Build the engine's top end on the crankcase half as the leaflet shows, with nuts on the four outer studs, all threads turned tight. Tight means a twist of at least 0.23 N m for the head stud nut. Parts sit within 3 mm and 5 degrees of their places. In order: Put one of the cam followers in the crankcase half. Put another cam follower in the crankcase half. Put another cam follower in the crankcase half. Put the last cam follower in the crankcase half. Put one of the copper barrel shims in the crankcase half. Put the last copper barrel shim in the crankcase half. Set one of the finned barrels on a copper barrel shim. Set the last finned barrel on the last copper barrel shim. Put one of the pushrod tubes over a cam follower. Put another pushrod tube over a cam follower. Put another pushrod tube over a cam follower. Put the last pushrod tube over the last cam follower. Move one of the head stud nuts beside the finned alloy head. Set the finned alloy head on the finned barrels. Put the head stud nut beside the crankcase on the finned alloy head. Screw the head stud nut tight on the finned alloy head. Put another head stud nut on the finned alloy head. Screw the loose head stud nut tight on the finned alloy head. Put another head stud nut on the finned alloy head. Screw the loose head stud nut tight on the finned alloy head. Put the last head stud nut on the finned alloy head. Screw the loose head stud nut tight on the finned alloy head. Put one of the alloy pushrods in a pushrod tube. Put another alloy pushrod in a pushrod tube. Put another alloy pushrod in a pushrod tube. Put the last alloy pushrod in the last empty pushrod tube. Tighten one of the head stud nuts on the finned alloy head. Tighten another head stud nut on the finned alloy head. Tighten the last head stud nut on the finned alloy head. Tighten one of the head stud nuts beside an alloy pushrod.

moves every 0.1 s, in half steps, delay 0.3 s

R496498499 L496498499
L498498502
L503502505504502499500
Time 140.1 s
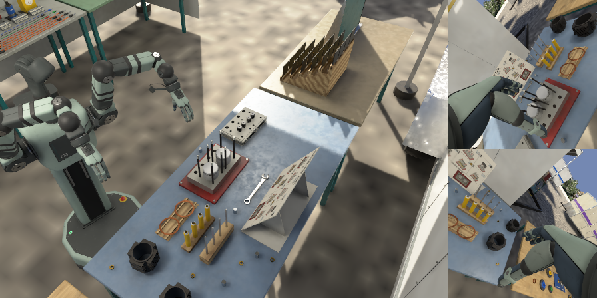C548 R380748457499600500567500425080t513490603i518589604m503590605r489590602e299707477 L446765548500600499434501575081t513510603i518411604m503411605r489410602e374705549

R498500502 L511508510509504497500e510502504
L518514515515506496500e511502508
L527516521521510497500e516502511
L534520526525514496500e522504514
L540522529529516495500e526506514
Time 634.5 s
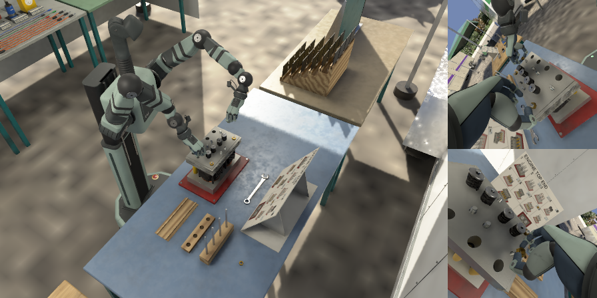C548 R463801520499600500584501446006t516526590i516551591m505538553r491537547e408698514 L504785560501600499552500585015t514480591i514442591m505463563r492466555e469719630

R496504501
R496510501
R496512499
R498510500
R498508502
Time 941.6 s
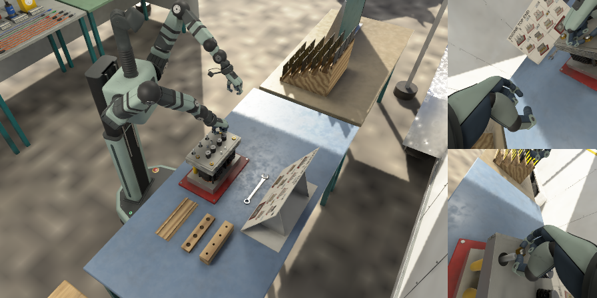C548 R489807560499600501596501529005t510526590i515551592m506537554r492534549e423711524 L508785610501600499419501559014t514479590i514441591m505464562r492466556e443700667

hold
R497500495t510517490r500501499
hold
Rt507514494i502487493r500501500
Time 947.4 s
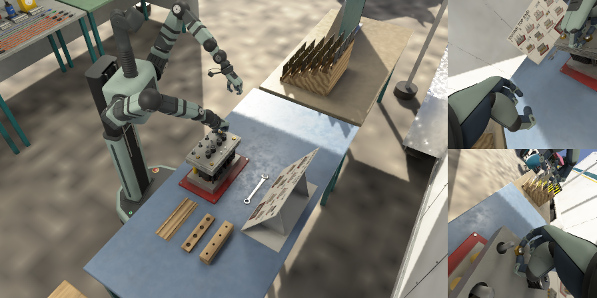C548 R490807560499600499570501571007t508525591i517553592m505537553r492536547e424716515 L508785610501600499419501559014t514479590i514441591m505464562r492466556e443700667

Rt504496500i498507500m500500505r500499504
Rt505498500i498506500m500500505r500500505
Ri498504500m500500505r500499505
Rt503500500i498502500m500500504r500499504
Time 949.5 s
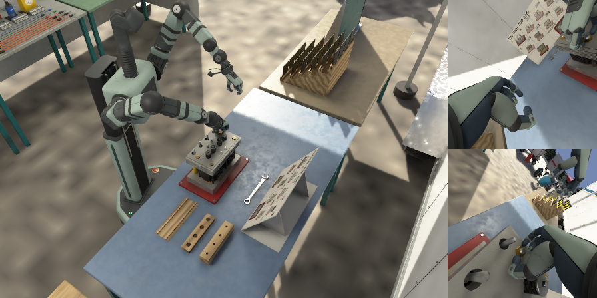C548 R489806560499600500540500592014t514520591i514558591m505537562r492534555e427720515 L508785610501600500419501559014t514479590i514441591m505464562r492466556e443700667

Rt501504500i501495500
Rt500503500i500496501
Ri500496501
Rt500498500i500499500
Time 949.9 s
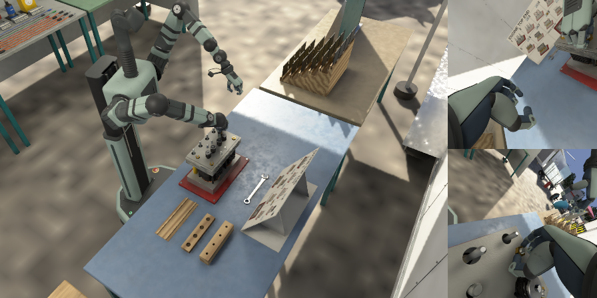C548 R489807560498600500521500598008t515524591i515553591m505537562r492534555e429722516 L508785610501600499419501559014t514479590i514441591m505464562r492466556e443700667

Rt500505497i501494497m500500499r500500499
Rt501512494i502489493m500500497r500500498
Rt502517491i503485490
R498500498500500498500t502515492i503485491m500500497r500500498
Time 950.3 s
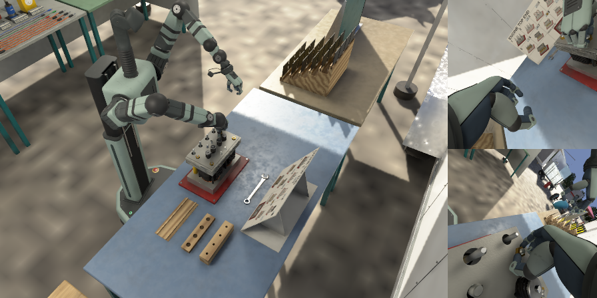C548 R489807560498600500521500598007t515524591i515551591m505537562r492534555e429722516 L508785610501600499419501559014t514479590i514441591m505464562r492466556e443700667

Rt502517492i504484491m500500497r500500498
R496500497500502500500r500500498
R498500498500518500500i503483490m500500497r500500498
R498500498500534500500t502516491r500500498
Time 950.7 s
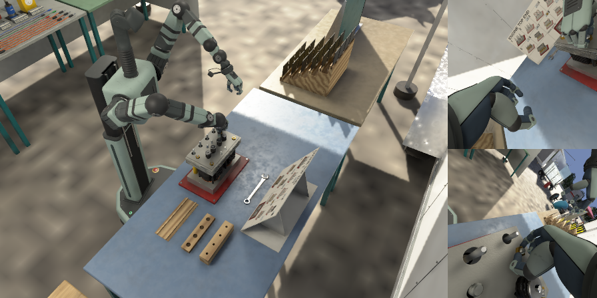C548 R489807560499600500521500598006t515526590i515551591m505537558r492534552e429722516 L508785610501600499419501559014t514479590i514441591m505464562r492466556e443700667

R498500498500542500500
R498500498500544500500m500500498r500500498
R498500498500542500500
R498500498500542500500
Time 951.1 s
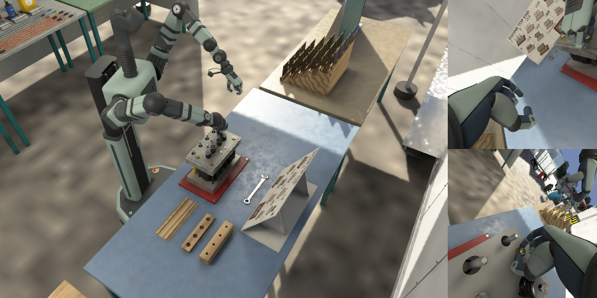C548 R489807560499600500541500591005t512526590i516551592m505537555r492534550e426720515 L508785610501600499419501559014t514479590i514441591m505464562r492466556e443700667

R501502496500544500500t507517491m500501499r500501499
R501502496500542500500e493492503
R501502496498526500500
hold
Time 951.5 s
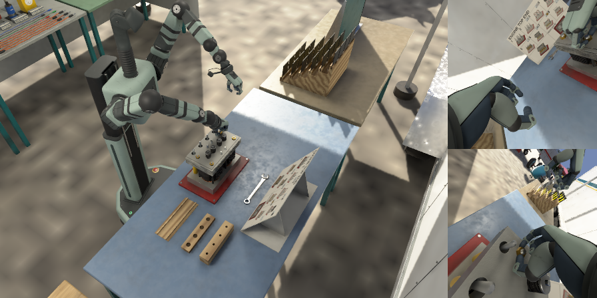C548 R488807561499600501568500573005t509526590i517551592m505537553r492534549e424716515 L508785610501600499419501559014t514479590i514441591m505464562r492466556e443700667

Rt510517490r500501499
R501502494500502500500
Rt508514493i501487492
Rt500505498i500495498
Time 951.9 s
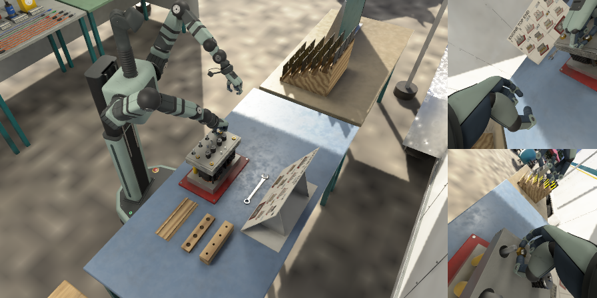C548 R488807561499600500575501566006t508526591i517551592m505538553r492535548e423715515 L508785610501600499419501559014t514479590i514441591m505464562r492466556e443701667

Rt496500500i500501500r500499501
hold
Rt496499500i500502500
Rt497498500
Rt497496500i500503500
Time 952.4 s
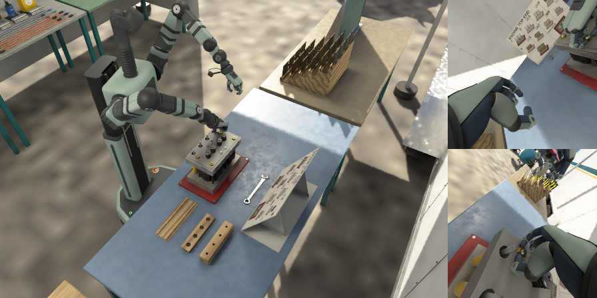C548 R488807561499600500576501565007t511525591i517551592m505538553r492535548e423715515 L508785610501600499419501559014t514479590i514441591m505464562r492466556e443701666

Rt499493501i499507500m500499503r500500502
Rt503493501i498508500m500500505r500499504
Rt505495500m500500505r500499505
Rt506497500i498504501m500500505r500499505
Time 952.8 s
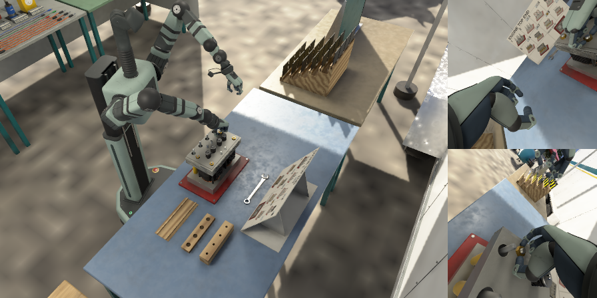C548 R489807560499600500576501565011t508522590i517555591m505538554r492535549e423715515 L508785610500600499419501559014t514479590i514441591m505464562r492466556e443701666

Rt503500500i498501501m500499505r500500504
R498500502t502505499i500496499m500499503r500500501
Rt501511497i501491497m500500499r500501498
Rt501514496i502487495m500500497r500500497
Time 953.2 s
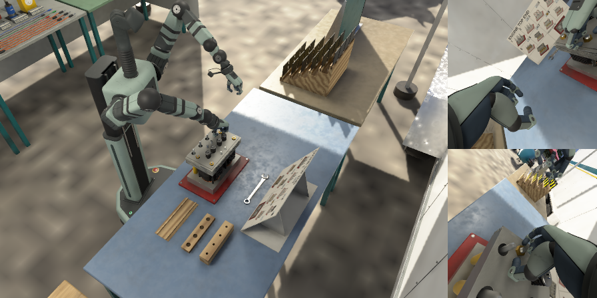C548 R489807560499600500576501565018t514517590i514560591m505537560r492533555e423715515 L508785610501600499419501559014t514479590i514441591m505464562r492466556e443700667

R498494500t500509497i501491497
R498474500t500496501i499506503m500500502r500500503
R498452502t500494502i499507503m500500504r500500503
R498444502500504500500t500494502m500500503
